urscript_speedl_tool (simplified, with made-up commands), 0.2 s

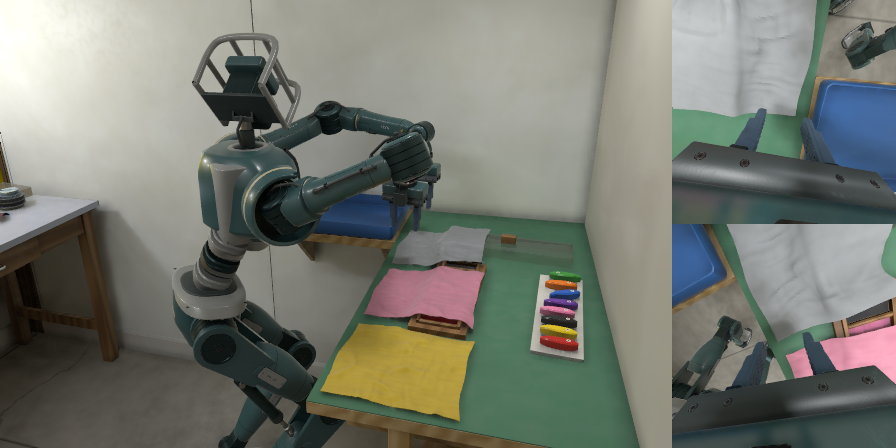R 170 543 1393, 4 99 15, 88 4 -47, 51. L 231 545 1569, -1 100 0, -90 -1 44, 49. Base. Camera 658, -1 36 93, 100 3 0

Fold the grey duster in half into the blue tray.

right: speedl(in_tool([-0.009, 0.001, 0.039, 0.00, 0.00, 0.00]), a=5)
right: rq_move(136)
left: speedl(in_tool([0.003, -0.003, 0.040, 0.00, 0.00, 0.00]), a=5)
left: rq_move(141)
set_base([0.000, 0.000, 0.00])
